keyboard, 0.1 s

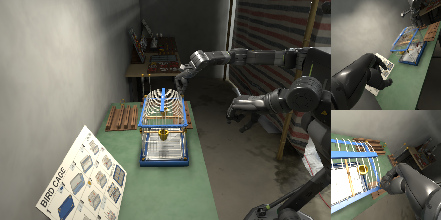R 77 492 1216, -1 100 0, -66 -1 75, 0, tips 15 42 124, 24 50 125, 6 50 125, -10 41 60, -22 40 55. L 212 376 651, -26 94 22, 73 34 -60, 17, tips 15 -24 125, 15 -69 125, 7 -43 74, -10 -40 66, -21 -39 59. Base. Camera 752, -1 44 90, 100 2 0

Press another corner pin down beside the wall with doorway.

R> d1 z8 thumb 0 -8 1 index 1 7 1 middle 0 6 0 ring 0 0 1 little 0 0 1 L> x1
